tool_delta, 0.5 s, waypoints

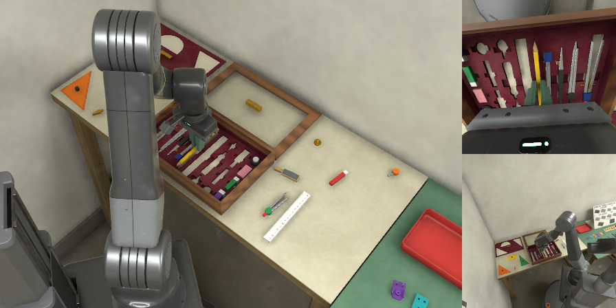R -82 1114 887, 2 100 2, -76 0 65, 7. Base. Camera 1148, 0 79 61, 100 0 0

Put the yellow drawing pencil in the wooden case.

R502499507500500501493 B500500500
